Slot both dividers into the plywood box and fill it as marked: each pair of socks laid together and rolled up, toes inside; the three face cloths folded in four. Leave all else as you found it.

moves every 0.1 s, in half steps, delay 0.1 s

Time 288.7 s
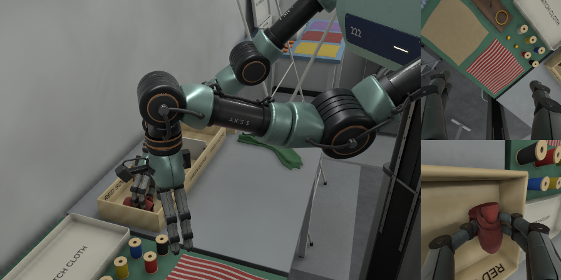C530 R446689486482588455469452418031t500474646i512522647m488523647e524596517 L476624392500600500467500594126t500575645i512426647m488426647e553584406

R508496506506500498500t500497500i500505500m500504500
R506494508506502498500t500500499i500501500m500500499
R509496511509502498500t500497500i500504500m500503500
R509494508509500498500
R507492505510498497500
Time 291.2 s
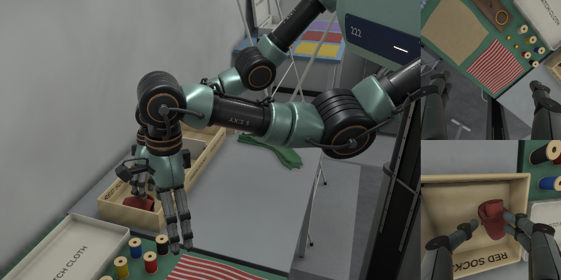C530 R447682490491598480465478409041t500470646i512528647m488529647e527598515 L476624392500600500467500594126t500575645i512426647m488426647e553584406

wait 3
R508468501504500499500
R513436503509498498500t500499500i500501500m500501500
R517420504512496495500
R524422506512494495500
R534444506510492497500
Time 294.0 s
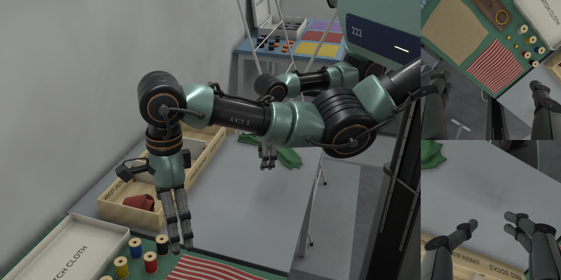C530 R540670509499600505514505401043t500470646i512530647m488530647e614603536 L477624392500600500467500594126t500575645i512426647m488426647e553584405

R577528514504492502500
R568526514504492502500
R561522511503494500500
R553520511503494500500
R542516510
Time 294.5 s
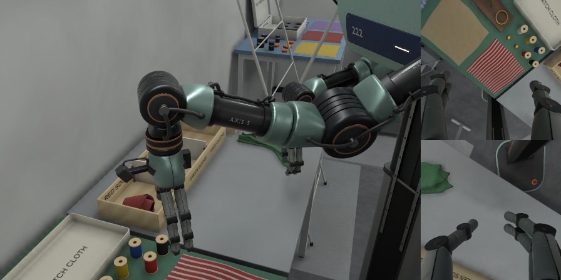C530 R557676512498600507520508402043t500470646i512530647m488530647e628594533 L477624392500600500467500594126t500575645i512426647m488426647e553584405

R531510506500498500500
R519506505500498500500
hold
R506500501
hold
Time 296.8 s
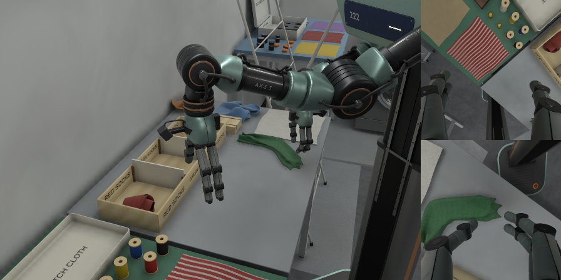C530 R570679550497600507526508404043t500470646i512530647m488530647e640590569 L490623424500600499463501593126t500575645i512426647m488426647e565584439

hold
hold
hold
hold
hold
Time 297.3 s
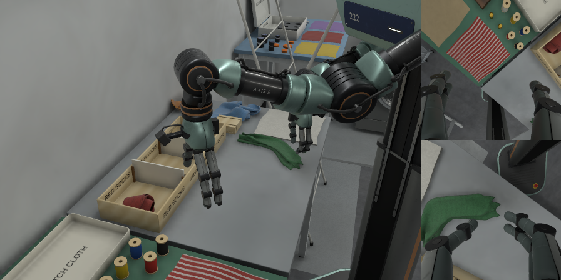C530 R570679548497600508526508404043t500470646i512530647m488530647e640590570 L489624423500600500463500593126t500575645i512426647m488426647e565584440

hold
hold
hold
R502500499
R503510500
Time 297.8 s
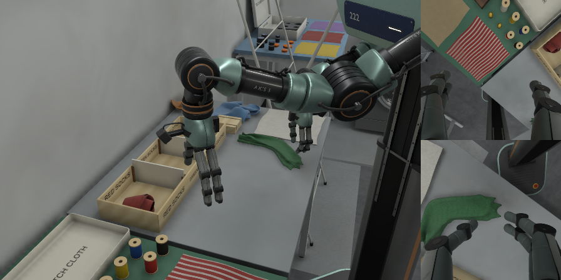C530 R570679549497600508526508404043t500470646i512530647m488530647e640590570 L489624423500600500463500593126t500575645i512426647m488426647e565584440

R503522500t500499500m500501500
R502536499
R502546499499500498500
R500548497
R500540497
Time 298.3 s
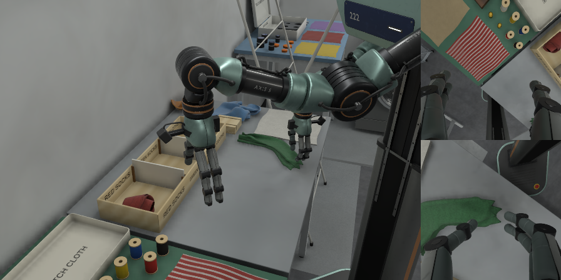C530 R570688548498600508526508404044t500469646i512530647m488530647e638593569 L490624423500600500463500593126t500575645i512426647m488426647e565584440

R502532499
R503526500
R503520500
R503516500
R503512500
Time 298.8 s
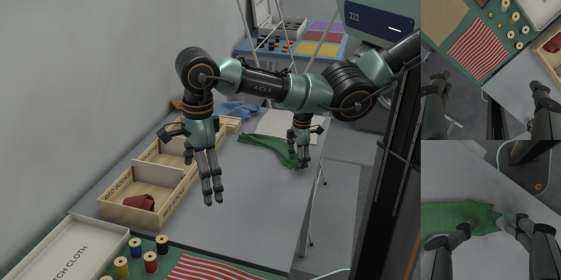C530 R570696548498600507526508404044t500469646i512530647m488530647e634596568 L490624423500600500463500593126t500575645i512426647m488426647e565584440

R501508502t500501500i500499500m500499500
hold
R501502502t500503500i500497500m500497500
R500502503t500504499i500497499m500497499
R499502506501500502500t500507498i500494499m500494499
R499500508503500500500t500508498i500493499m500493499
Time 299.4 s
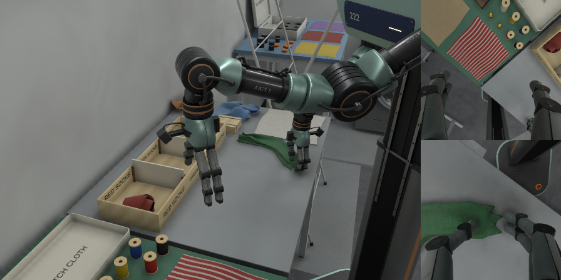C530 R570698548498600507526507404039t500472645i512528646m488528646e633596569 L490624423500600500463500593126t500575645i512426647m488426647e565584440

R500500510504500502500t500505499i500496500m500496500
R499500506t500506499i500494499m500494499
R501498504503500500500t500506499i500495499m500495499
R499498506503500500500i500495499m500495499
R499498506504500502500t500504500i500496500m500496500
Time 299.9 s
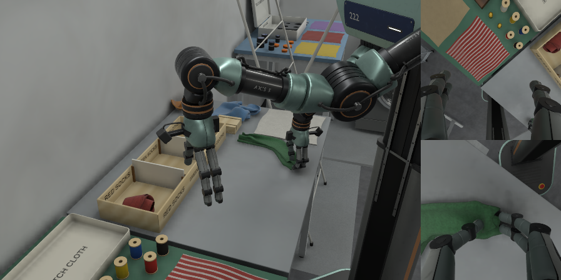C530 R569698550498599510526510404021t500482643i512519645m488520645e633597569 L490624423500600500463500593126t500575645i512426647m488426647e565584440

R501500504504500502500t500503500i500496500m500496500
R503500503503500500500t500503500
R501498504504500502500t500504499i500496499m500496499
R501498504504500502500
R503498503504500502500t500503500i500497500m500497500
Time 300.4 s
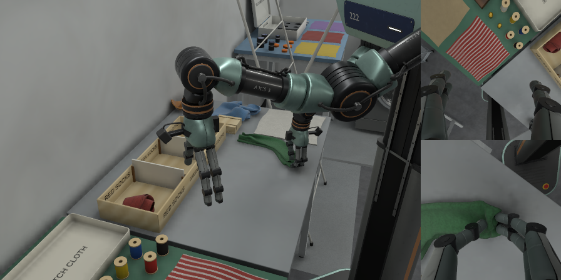C530 R569698552496599513526513404012t500486643i512515645m488515645e633597568 L489624423500600500463500593126t500575645i512426647m488426647e565584440

R500498503506500501500
R501498502507500502500t500502500i500498500m500498500
R501498502508500504500t500503500i500497500m500497500
R504498502510500502500m500497500 L503498500
R501498502510500502500t500503500i500497500m500497500
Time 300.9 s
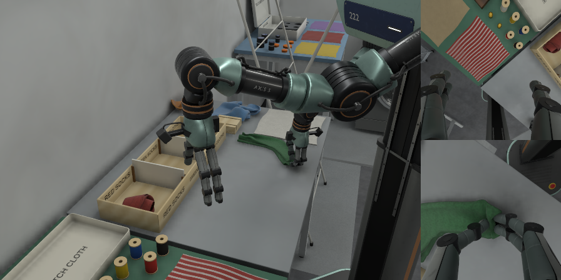C530 R569697553495598519526520405005t500490643i512511645m488512645e634597564 L489624423500600500463500593126t500575645i512426647m488426647e565584440

R503498500508500504500t500503499i500497499m500497499
R503498500507500502500t500503499i500497499m500497499
Rt500503499i500497499m500497499
R500498500
hold
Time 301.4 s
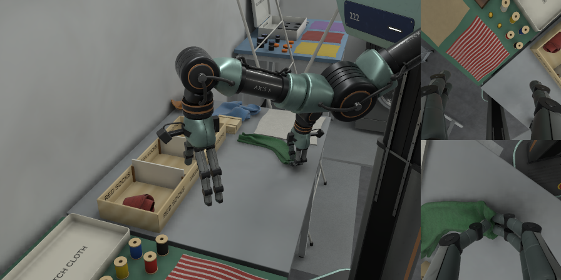C530 R569697553493597525526526407001t500492643i512509645m488509645e635597561 L490624423500600500463500593126t500575645i512426647m488426647e565584440

Rm500497500
Rt500503499i500497500
hold
Rt500504499m500497499
R501494502i500496499
R501488504497500500500m500496499
R501482507494500499500
R501478507493500498500t500505498
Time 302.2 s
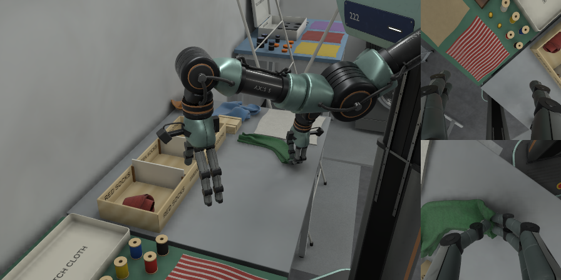C530 R568695553494597523526524406000t500492644i512508645m488508645e636596563 L490624423500600500463500593126t500575645i512426647m488426647e565584440

R499476508490500498500
R499476511489500496500i500496499
R499476514486500496500
R496478517481500495500
R497480521475500495500t500505498m500496498
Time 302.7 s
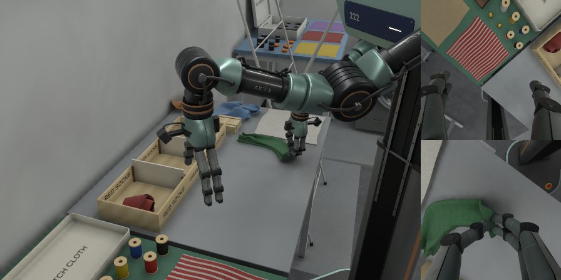C530 R568689556497599511526511404000t500492644i512508646m488508646e633593578 L490624423500600500463500593126t500575645i512426647m488426647e565584440

R495478525471500493500
R495480525470500491500
R493484526470500491500m500496499
R495488525471500490500
R496490524472500492500
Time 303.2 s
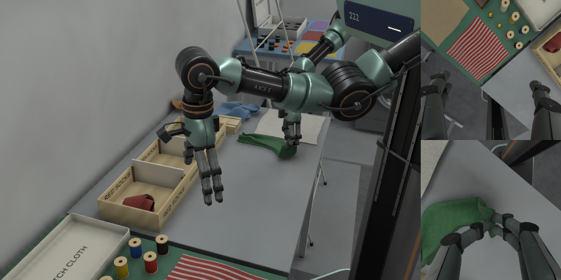C530 R566685562504599486526486405000t500492644i512508646m488508646e621583604 L489624423500600500463500593126t500575645i512426647m488426647e565584440

R496492524474500493500t500505498
R495494525474500493500
R495496528474500493500i500495498m500495498
R493496526476500494500
R495500525476500494500
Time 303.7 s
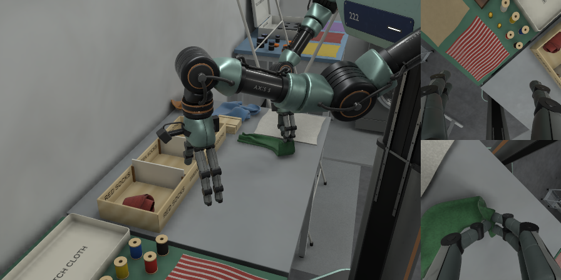C530 R564683569511592461524460412000t500492644i512508646m488508646e601570621 L489624423500600500463500593126t500575645i512426647m488426647e565584440

R495504528476500494500
R493506526476500494500
R494510524476500494500
R495512522478502495500
R495514522479502497500
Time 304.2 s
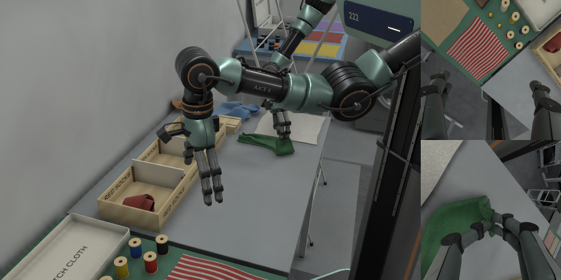C530 R562686577516580442521440423000t500493644i512508646m488508646e597574620 L489624423500600500463500593126t500575645i512426647m488426647e565584440

R497516521481500495500
R497518518481498495500
R496520517481500495500
R496520517483500496500
R497516513489500496500
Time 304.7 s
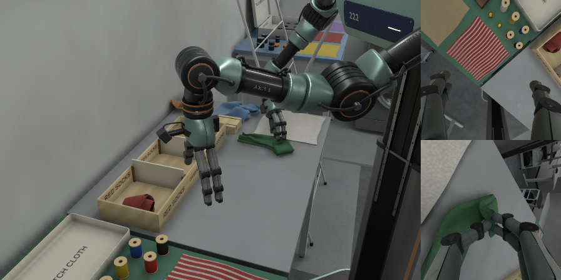C530 R560691582519567428518426435000t500493644i512508646m488508646e593586612 L489624423500600500463500593126t500575645i512426647m488426647e565584440

R501512507493500498500
hold
R503500500
hold
R502498499500500500500
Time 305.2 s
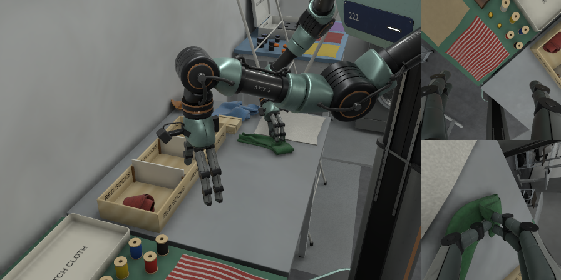C530 R560693583520565426517424438000t500493644i512508646m488508646e591590609 L490624423500600500463500593126t500575645i512426647m488426647e565584440

R502498499
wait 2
R502498499504500502500
R502498499510500502500
R503498500515500503500t500503499i500497499m500497499
R504498499521500506500t500499501i500501500m500500499
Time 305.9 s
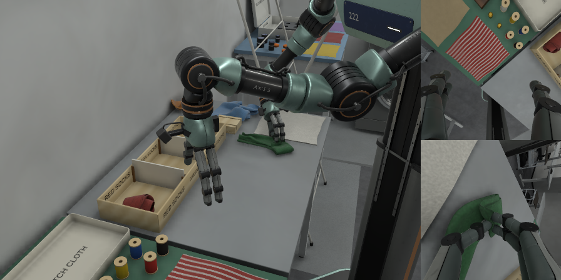C530 R559693583519567428518426435000t500493644i512508646m488508646e592588610 L489624423500600500463500593126t500575645i512426647m488426647e565584440

R504498499525500508500t500496502i500503501m500502501
R503498500528500508500t500495502i500504501m500503501
R502498499529500507500t500495501m500503501
R502498499528500508500i500503500m500503500
R502498499525500508500
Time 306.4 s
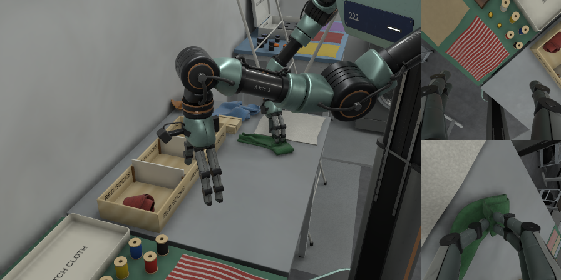C530 R559693583515583446522444420006t500488646i512511647m488511647e596580616 L490624423500600500463500593126t500575645i512426647m488426647e565584440

R501498502521500506500t500498500i500503500m500503500
R503498503517500504500t500498500i500502500
R503498503514500504500t500496500i500503500m500504500
R503496503511500504500i500503500
R500496503510500502500t500497500i500503500m500503500
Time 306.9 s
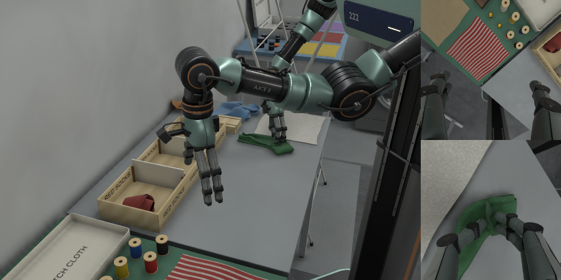C530 R559694584510592462524461411014t500484646i512515647m488515647e599575619 L489624423500600500463500593126t500575645i512426647m488426647e565584440

R500496503507500502500t500495500i500505500m500505500
R500494503507500502500t500497500m500503500
R503494503507500502500t500494500i500506500m500506500
R503494500507500502500t500497500i500503500m500503500
R502496499508500504500t500494500i500506500m500506500
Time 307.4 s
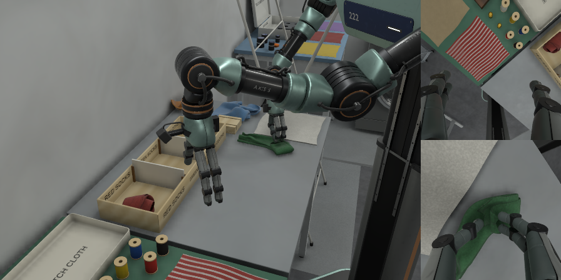C530 R559693586508595470525469408027t500477646i512521647m488521647e599573620 L489624423500600500463500593126t500575645i512426647m488426647e565584440

R503496497510500502500t500497500i500503500m500503500
R505494493508500501500t500493500i500507500m500507500
R505494493507500502500t500497500i500503500m500503500
R505494491507500502500t500493500i500507500m500507500
R505494491507500502500t500497500i500503500m500503500
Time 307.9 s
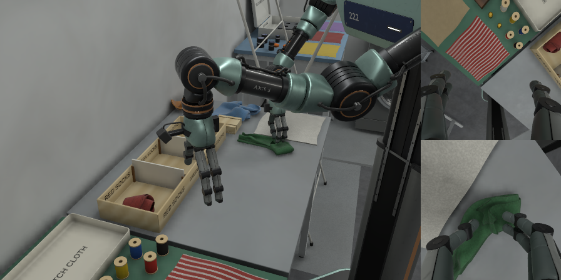C530 R559692585507597477526476406040t500471646i512528647m488528647e600573620 L489624423500600500463500593126t500575645i512426647m488426647e565584440

R505494491507500502500t500494500i500507500m500507500
R504494492507500502500t500497500i500503500m500503500
R502496493504500502500t500496500i500505500m500505500
hold
R503498497
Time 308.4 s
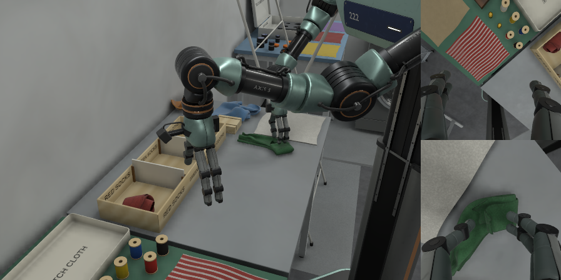C530 R559691583505598482526482405052t500465646i512534647m488534647e602573619 L489624423500600500463500593126t500575645i512426647m488426647e565584440

hold
hold
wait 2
R502498499507500502500
R500498500511500504500t500499500
R498498501517500504500
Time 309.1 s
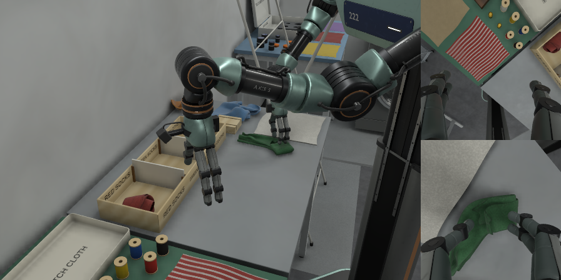C530 R559691583504599485526485405056t500463646i512536647m488536647e604574618 L489624423500600500463500593126t500575645i512426647m488426647e565584440

R500498503524500506500
R497498503526500507500
R497500505526500507500t500499500i500501500m500501500
R495500507522500508500
R494500508518500506500
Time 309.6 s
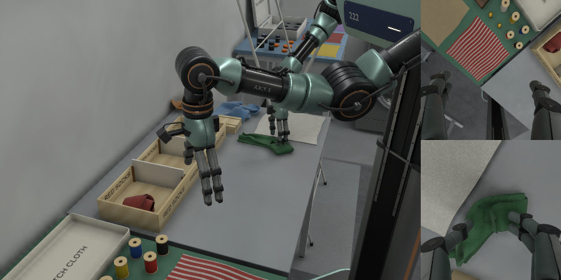C530 R558691585499600504527504404057t500462646i512536647m488536647e609580613 L489624423500600500463500593126t500575645i512426647m488426647e565584440

R495500509514500504500
R496500514510500502500m500501500
R497498515
R497498518504500502500t500499500i500501500
R498500520504500502500
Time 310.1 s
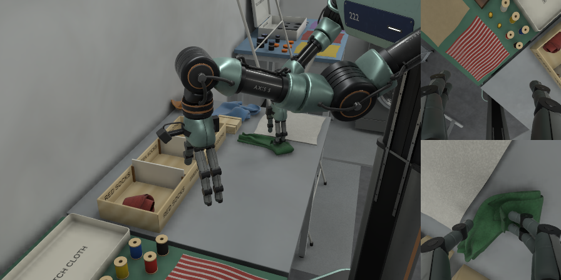C530 R556691588496599515526516405058t500462646i512537647m488537647e611582610 L489624423500600500463500593126t500575645i512426647m488426647e565584440

R495500519504500502500t500499500i500502500m500501500
R495500519t500499500
R495500519503500500500t500498500i500502500m500502500
R498500520503500500500
R498498517t500498500i500502500m500503500
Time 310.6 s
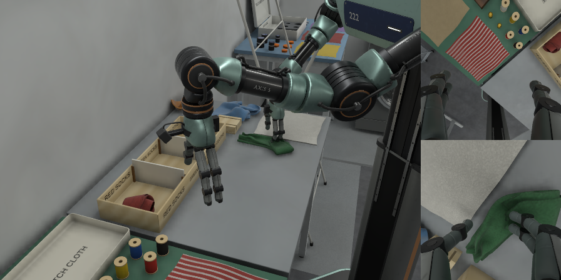C530 R555692594495598518526519405061t500460646i512539647m488538647e609581612 L489624423500600500463500593126t500575645i512426647m488426647e565584440

R500492510497500500500m500502500
R501486504490500498500t500498500i500503500m500503500
R504484502485500497500t500498500i500502500m500502500
R504484502483500496500t500496500i500503500m500503500
R505488496486500496500t500497500
